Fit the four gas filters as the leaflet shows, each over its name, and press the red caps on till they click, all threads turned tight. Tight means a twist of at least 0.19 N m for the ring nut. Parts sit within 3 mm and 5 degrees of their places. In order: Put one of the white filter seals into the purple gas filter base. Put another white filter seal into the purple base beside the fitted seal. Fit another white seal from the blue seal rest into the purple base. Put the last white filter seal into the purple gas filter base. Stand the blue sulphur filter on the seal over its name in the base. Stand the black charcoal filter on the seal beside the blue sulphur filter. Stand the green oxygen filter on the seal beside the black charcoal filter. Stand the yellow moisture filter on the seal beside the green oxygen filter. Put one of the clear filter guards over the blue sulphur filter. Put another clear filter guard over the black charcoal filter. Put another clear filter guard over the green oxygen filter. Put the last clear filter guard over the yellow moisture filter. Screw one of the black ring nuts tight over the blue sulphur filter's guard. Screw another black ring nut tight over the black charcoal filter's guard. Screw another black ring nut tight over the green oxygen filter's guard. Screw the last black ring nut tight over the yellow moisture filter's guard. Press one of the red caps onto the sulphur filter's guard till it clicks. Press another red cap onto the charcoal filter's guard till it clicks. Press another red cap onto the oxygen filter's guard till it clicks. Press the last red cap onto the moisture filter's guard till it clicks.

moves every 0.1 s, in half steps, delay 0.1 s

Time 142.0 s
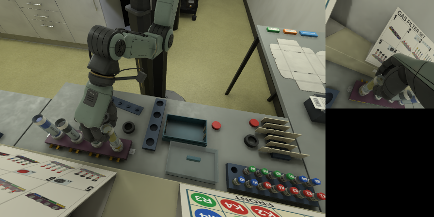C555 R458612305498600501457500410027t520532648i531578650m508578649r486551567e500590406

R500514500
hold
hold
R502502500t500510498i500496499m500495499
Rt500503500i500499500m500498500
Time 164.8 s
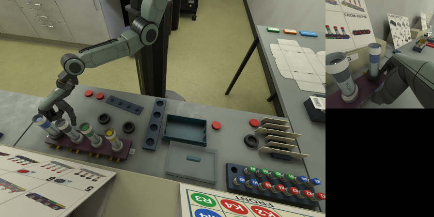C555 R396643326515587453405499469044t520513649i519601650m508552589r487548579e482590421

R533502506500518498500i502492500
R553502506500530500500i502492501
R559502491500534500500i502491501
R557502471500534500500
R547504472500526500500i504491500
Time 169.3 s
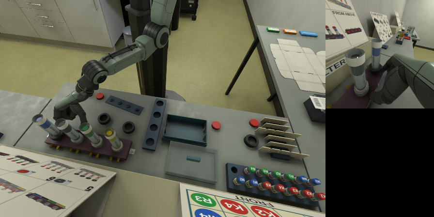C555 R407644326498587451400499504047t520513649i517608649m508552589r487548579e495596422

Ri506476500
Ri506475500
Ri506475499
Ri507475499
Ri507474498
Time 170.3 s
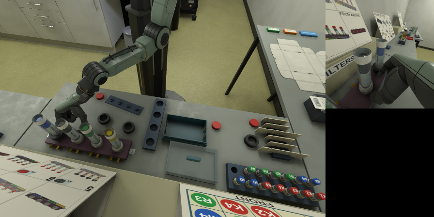C555 R409644323499587450400499501035t520513649i523584649m508552589r487548579e495595422

R503500508i497512501
R510500513i498512500
R505500524500494500500i499510500
R478500533500480500500i500503500
R452500540500470500500i500499500
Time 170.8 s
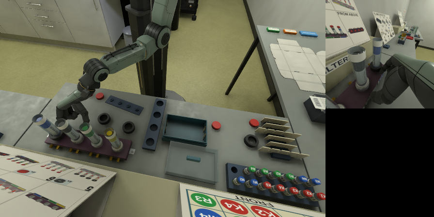C555 R409644327502587450400500497044t520513649i519601650m508552589r487548579e496597424

R437498527500468500500i500497500
R427500498500468500500
R431498476500470500500
R459498473500482500500
R489498471500492502500
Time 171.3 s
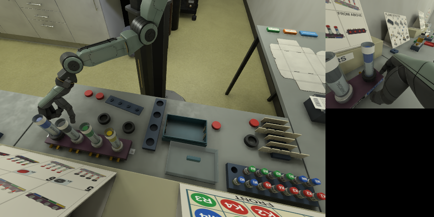C555 R392644329516587453405500469043t520513649i519599650m508552589r487548579e481591422

R502498466500494502500
R501496460500492500500
R500500462500494500500
R499500472500496500500t500503500i500498500
R501500488t500505500i500495500
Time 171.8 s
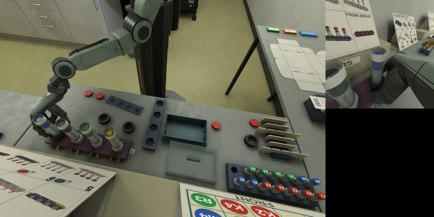C555 R392644319519587454407500463043t520513649i519599650m508552589r487548579e474585415

R502498498t500505500
R502498502t500505500i500495500
Rt500504500i500495500
Rt500504500i500495500
Rt500499500i500495500
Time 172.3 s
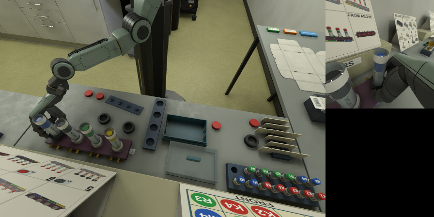C555 R392643318519587454407500462033t520519649i519592650m508552589r487548579e473584414

Rt499500500i500499500
Rt500509499i501491499m500500499r500500499
Rt501519497i502482496m500500496r500500496
R500500500500504500500t502524496i503477495
R502500502500516500500m500500496r500500496
R504500502500528500500t502524495i503477495m500500496r500500497
R504500502500532502500m500500496r500500497
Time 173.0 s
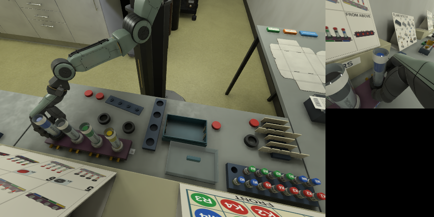C555 R392644318517587453406501467030t519521648i520588650m508552585r487549575e475585414

R504500502500534502500t506523496m500500496r500501497
R504500500500534500500
R502500500500534500500t509522496m500500496r500501497
R504500502500536502500t511523496r500501497
R504500500500536502500
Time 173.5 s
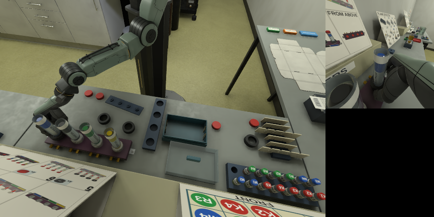C555 R392643318502587450400501496029t513522648i520588650m508552580r487550571e481587413

R504500496500536500500t512523496m500501498r500501498
R503500492500532500500
R501500490500518502500
R500500486t515522496i503480495m500501499r500501499
hold
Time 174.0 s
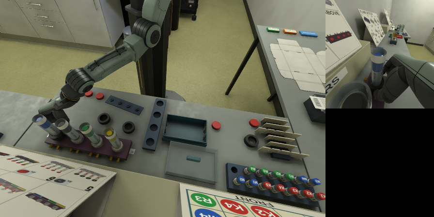C555 R393643320489587452403500523027t512523647i519586650m508553576r487551568e485587410

hold
R499500488t510514498i501487497
Rt502503500i500497500
R499500490t500499500i500501500
R499500492
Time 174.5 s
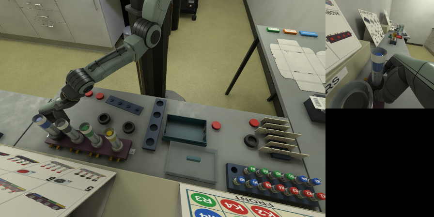C555 R393643320489587452403500523029t511523647i519588650m508554575r487552567e485587410

Rt501499500
R500500496t502499500i501500500
Rt502497500i501502500
Rt505493501i500508500m500499505r500498505
R500500498t507490501i500511500m500498509r500497508
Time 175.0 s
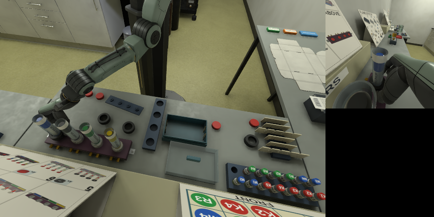C555 R393643319488587452403500523034t512519647i520591650m508554576r487552567e485587409

Rt506494501i500508500m500498509r500498509
Rt503499501i500502500m500500507r500499507
R500500502500494500500m500501505
R498500500500480500500t501502500m500501504r500500503
R496500500500470500500
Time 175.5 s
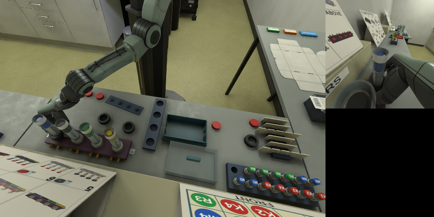C555 R393644319490587451402500520043t519513649i519599650m508553587r487549578e485587409

R494500503500466500500r500500501
R496500502498466498500m500500501
R496498500498468498500
R496498500500468500500
R496500498500468500500
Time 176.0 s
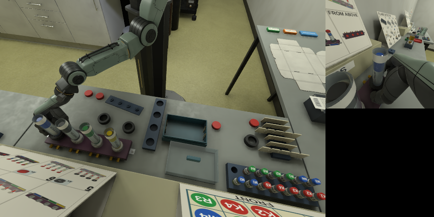C555 R392643319506587450401500488042t519514648i519599650m508553590r487549580e481587414

R496500498500468500500
R494498501500468500500
R498500500498474500500
R500498496
R502500498500498500500
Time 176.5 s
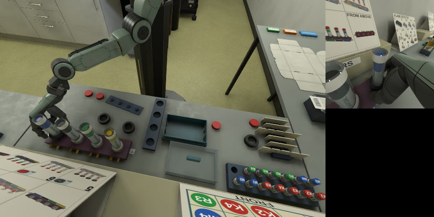C555 R392644319519587453407500462042t519514648i519599650m508553590r487549580e474584414

hold
R502500500
Rt500502500i500498500
Rt500505500i500495500
hold
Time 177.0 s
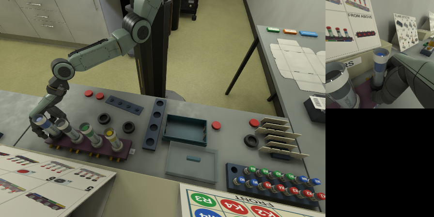C555 R392643318519587454407500462041t519515648i519598650m508553590r487549580e474584414

Rt500505500i500495500
Rt500504500i500495500
Ri500495500
Rt500498500i500495500
Rt500499500i500499500
Rt501509499i501491499m500500498r500500499
Rt501519498i502483497m500499496r500500496
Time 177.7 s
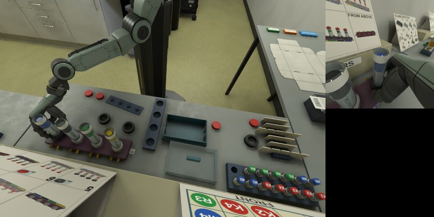C555 R392643318519587454407500462034t519518649i520590650m508553590r487549580e474584414

R500500502500502500500t502524496i503477495
R502500502500514500500m500500496r500500496
R504500502500526500500t501524495i503476494m500500496r500500497
R504500502500532500500m500500496r500500497
R504500502500534500500t505523495m500500496r500500497
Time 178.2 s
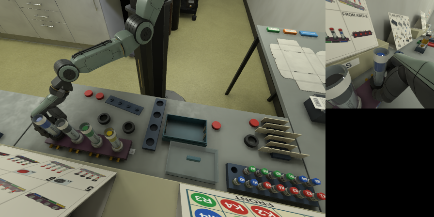C555 R392644318513587452403500474029t516522648i520589650m508552583r487549574e477585414

R504500502500534500500m500500496r500501497
R502500502500534502500t509522496m500500496r500501497
R504500502500534502500
R504500500500536500500t512523496m500501497r500501497
R506500495500536500500
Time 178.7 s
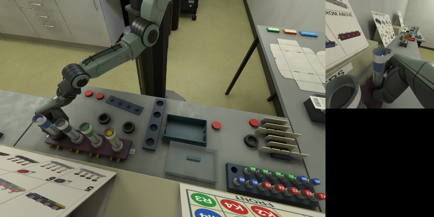C555 R392644319498586450400500505028t513522648i520588650m508552578r487550570e483588413

R503500494500532502500
R501500492500522502500t514523497m500501499r500501499
R503500488
R500500486
Rt516522496
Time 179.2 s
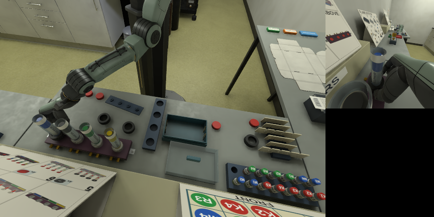C555 R393643320488587452403500523027t512524648i520587650m508554576r487551567e485587410

Rt512517498i501484497
Rt504506500i500495499
R499500488t500499500i501500500
R499502490i501500500
R499502494t502499500i501500500
R500500496t502500500
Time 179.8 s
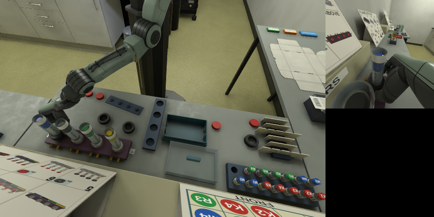C555 R393643319488587451403500524031t511521648i520589650m508554575r487551567e485587409

Rt502498500i500502500
Rt504494501i500506500m500499504r500499503
Rt507491501i500510500m500498508r500499506
Rt506494501i500508500m500499510r500499506
Ri500504500m500499508r500499507
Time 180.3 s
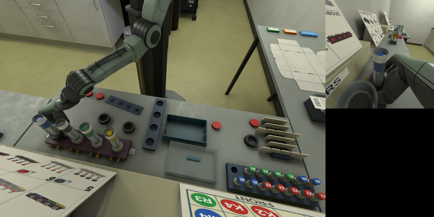C555 R393644319488586451403500524039t515516648i520595650m508553579r487551570e485587409

Rt502500500m500500506r500499506
R498500502500488500500t501501500i500499500r500498505
R496500500500474500500m500501502r500499503
R496500500500468500500
R496500500500468500500m500500501
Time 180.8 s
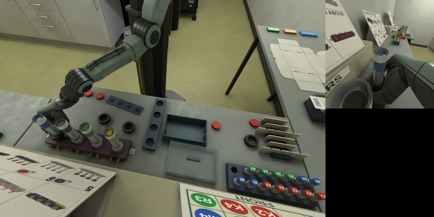C555 R392644319493587451401500514043t519513649i520599650m508552589r487548579e484587411

R496500504500466500500
R497500506500462498500
R495500507500460498500
R495500507498460500500
R497500506498462500500
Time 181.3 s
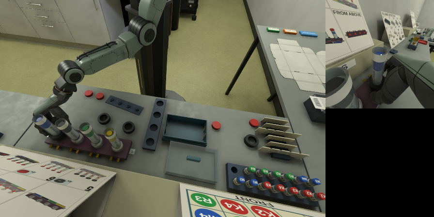C555 R392644320510587452402500480043t519513649i520599650m508552590r487548579e479587415

R508498503500476500500
R523498505
R525498521500506500500
R522500538500516500500
R534504536500526500500i500493500
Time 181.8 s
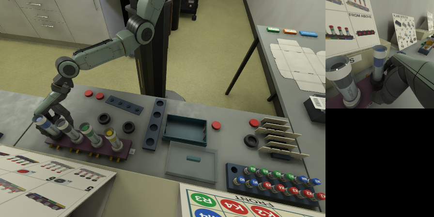C555 R395643322517587453407500464046t519513649i519605650m508552590r487548579e478588418

R551504520500532498500i500491500
R556502498500534498500i501490500
R556502476500536500500i502489501
R549502472500530500500i503488501
R541500489i504484501
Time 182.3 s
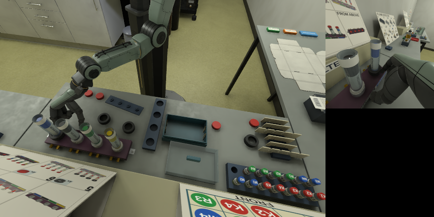C555 R405644327502587450400500495047t519514649i517607649m508552590r487548579e493595423

R519500508500494500500i504483500
R479502531500478500500i501500500
R446500542498470498500i499506500
R431498532498468498500i499507500
R425500498500466500500i499504500
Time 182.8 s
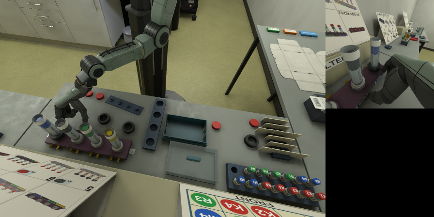C555 R405644331506587450401500488040t519514649i520594650m508552590r487548579e493596426

R433500475500470502500
R460498470500482502500
R489498471500492500500
R500496464500494500500
R501496460500492502500
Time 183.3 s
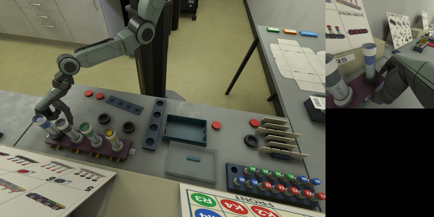C555 R392644326517586453406500467042t520514649i519598650m508552590r487548579e478588420

R502498464500494502500
R501500472500496500500t500503500i500498500
R498500486t500506500i500495500
hold
Rt500505500i500495500
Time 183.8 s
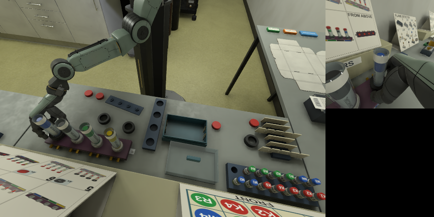C555 R392644318519587454407500462039t520516649i519596650m508552590r487548579e474584414

Rt500504500i500495500
Rt500499500i500495500
R500500500i500494500
Rt500501500i500498500
Rt501511499i501490498m500500498r500500498
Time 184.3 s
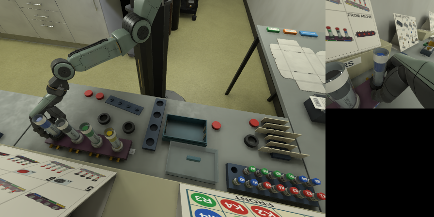C555 R392644318519587454407500462034t519518649i519590650m508552590r487548579e474584414

Rt501520497i502482496m500499496r500500496
R502500500500504500500t501524496i503477495
R502500500500516500500m500500496r500500496
R504500502500528500500t502524496i503476495m500500496r500500497
R504500502500532500500m500500496r500500497
R504500502500534500500t506523496i503476494m500500496r500501497
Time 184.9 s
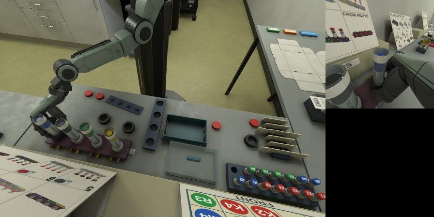C555 R392644318514587452404500473029t516522648i520588650m508552584r487549574e477585414

R504502502500534502500t508523496m500500496r500501497
R504502502500534502500
R504500502500536500500t511523496i502477494m500501497r500501497
R504500502502536500500
R506500495500534502500
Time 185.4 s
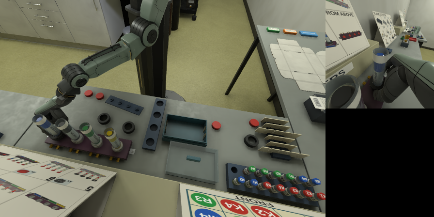C555 R392644319499586450400500503028t513522648i521588650m508552578r487550570e483588412

R503500494500532502500t513523496m500501498r500502498
hold
Rt516522496i501477494m500501499
R501500488
hold
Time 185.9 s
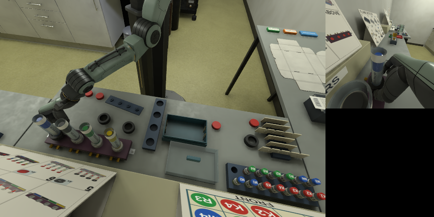C555 R393644320489587452403500522028t513523648i520587650m508554576r487552567e485587410

Rt511514498i502486497
Rt502503500i500497500
R499500490t500499500i500501500
R499500492
R500500496500502500500t501499500
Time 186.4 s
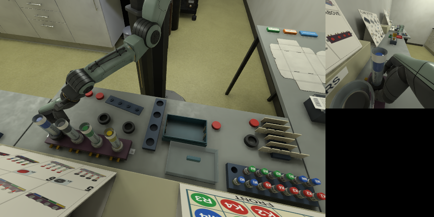C555 R393644319488587452403500523031t511521648i519589650m508554576r487552567e485587409

Rt502499500i501500500
Rt502497500i501502500
Rt505493501i501508500m500499505r500498505
R500500498t506491501i500510500m500500507r500498506
Rt505495501i500507500m500500507r500499506
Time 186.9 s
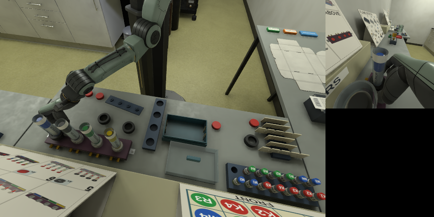C555 R393644319488587452403500524038t515516648i520594650m508553578r487551569e485587409

Rt503499500m500500507r500499507
R501498506i500499500m500499506r500499506
R504494522t501501500m500499505r500498505
R510488539r500499503
R516480556498498500500
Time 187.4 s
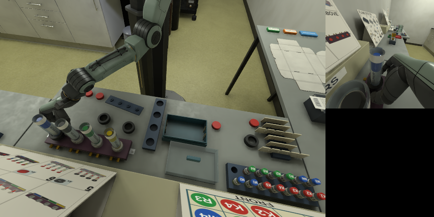C555 R393643322488587452403500524043t519513648i520599650m508552588r487549579e486588411

R527476563498492500500m500500501
R548482553500480500500
R565488539500470500500
R572496528500466500500
R575502522500466500500
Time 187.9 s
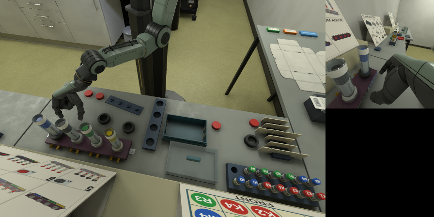C555 R406638336496586450400499507042t519514649i520598650m508552590r487548580e496597427

R577506519500466498500
R577510519500466498500
R574516516500466500500
R568520512500468500500
R549524508500476498500
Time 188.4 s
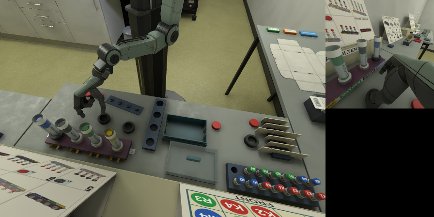C555 R427641341511587452403499476042t519514649i520598650m508552590r487548580e508602440

R531522505500486498500
R512512503
hold
R500502500
hold
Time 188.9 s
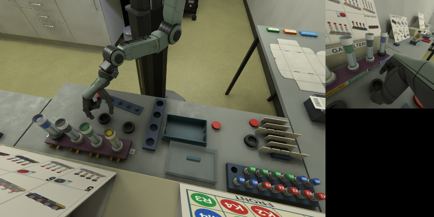C555 R433644342516587453405500467042t519514649i520598650m508552590r487548580e512603444

R500502500
R500512500
R502524498
R502528498500498498500
R502524500t500503500i500498500
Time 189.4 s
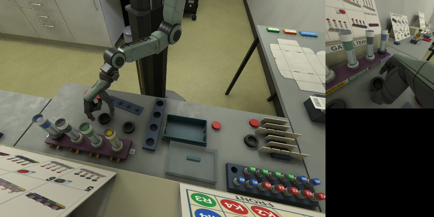C555 R433648342516587453406500467042t519514649i520598650m508552590r487548580e512603444

R500518500t500505500i500495500
R500512500t500505500
R500506500t500505500i500495500
Rt500504500i500495500
Rt500504500i500495500
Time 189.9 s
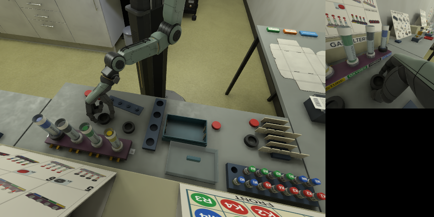C555 R433652342517586453406500467034t519519649i520593650m508552590r487548580e512603443

Ri500495500
Rt500504500
Rt501511498i501489498m500500497r500500497
Rt501518497i502483497m500499496r500500496
Rt501519497i502482497
R500494500t501520497i502480496m500500496r500500496
R498476500m500500496
